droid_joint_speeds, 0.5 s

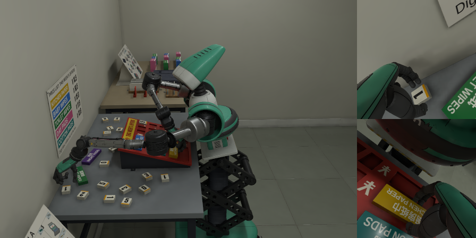R joints 120 -2 -97 110 126 -73 -76, 225 110 71, 26 -3 -96, -96 0 -27, 41, tips 15 19 124, 23 75 125, 6 75 125, -10 43 56, -22 42 51. L joints 105 47 -98 62 77 -53 30, 720 362 51, -1 0 -100, -99 -15 1, 41, tips 15 -19 125, 24 -75 126, 6 -75 125, -10 -40 66, -21 -39 59. Torso joints 174. Base. Camera 196 1740 967, 0 -91 -41, -100 1 -2

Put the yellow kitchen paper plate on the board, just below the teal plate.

[-0.02, 0.00, -0.02, 0.00, -0.02, 0.01, 0.00, 0.56, -0.001, -0.035, 0.006, 0.001, 0.017, 0.002, 0.000, 0.018, 0.004, 0.000, 0.000, 0.000, 0.000, 0.000, 0.000, 0.00, 0.00, 0.00, 0.00, 0.00, 0.00, 0.00, 0.56, 0.000, 0.000, 0.000, 0.000, 0.000, 0.000, 0.000, 0.000, 0.000, 0.000, 0.000, 0.000, 0.000, 0.000, 0.000, 0.000, 0.000, 0.000, 0.000]
